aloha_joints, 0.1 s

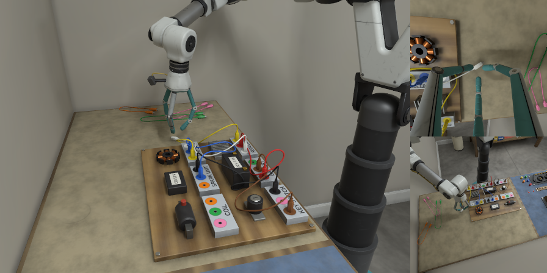R joints 56 87 -78 108 -108 71 -18, 367 -473 39, 3 -14 -99, -72 -69 8, 28, tips 0 -22 199, 15 9 199, -19 11 200. Torso joints 466. Base. Camera 785 384 474, -48 -76 -44, -85 53 0
[0.976, 1.516, -1.364, 1.892, -1.890, 1.243, -0.312, 0.16, 0.000, -0.022, 0.199, 0.015, 0.009, 0.199, -0.019, 0.011, 0.200, 0.466, 0.000, 0.000, 0.000]

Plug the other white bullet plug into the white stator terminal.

[0.970, 1.510, -1.368, 1.889, -1.899, 1.234, -0.292, 0.16, 0.000, -0.021, 0.199, 0.016, 0.009, 0.199, -0.019, 0.011, 0.200, 0.466, 0.000, 0.000, 0.000]
